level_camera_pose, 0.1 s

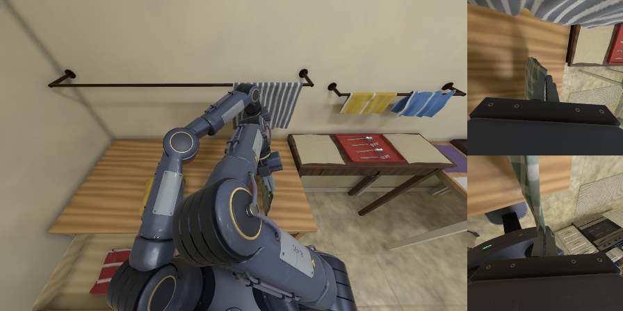R 132 487 279, 35 86 -37, 93 -38 0, 2. L 134 488 584, 37 92 15, 93 -38 -1, 3. Base. Head 0 49. Camera 1598, 0 75 66, 100 0 0
R533622320535586463593462500002 L533622396537592515593462499003 B500500500 E500500

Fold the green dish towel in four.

R530625320535586463593462500000 L531625396537592515593462499005 E499500
